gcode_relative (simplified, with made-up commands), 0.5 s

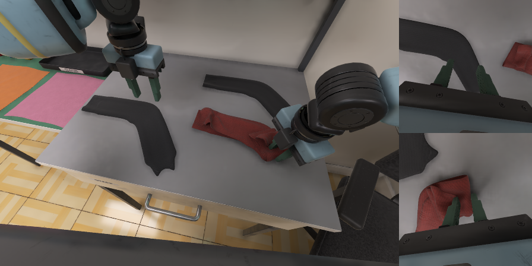R 446 -174 138, 13 5 -99, -91 -39 -14, 24. L 547 171 213, -1 0 -100, -16 -99 0, 47. Base. Head 5 55. Camera 230 6 505, 57 5 -82, 9 -100 0

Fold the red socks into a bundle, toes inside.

T1 G91 G1 X4.0 Y1.6 Z-1.0 A0.1 B0.1 C0.0 S6.9
